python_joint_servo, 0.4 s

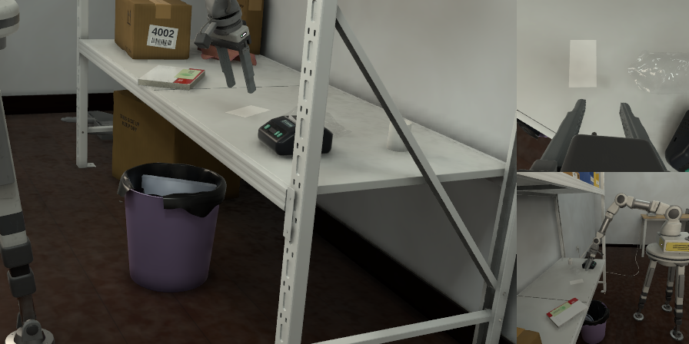R joints 9 71 14 85 0 3 -30, 637 57 521, 38 19 -91, 42 -91 -2, 46. Torso joints 128. Camera -74 -1424 878, 44 84 -32, 90 -44 8
arm.servo_j([0.154, 1.239, 0.248, 1.483, -0.008, 0.058, -0.532])
arm.gripper.move(0.046)
torso.move(0.128)

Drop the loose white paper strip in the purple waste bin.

arm.servo_j([0.073, 1.369, 0.286, 1.252, -0.034, 0.084, -0.551])
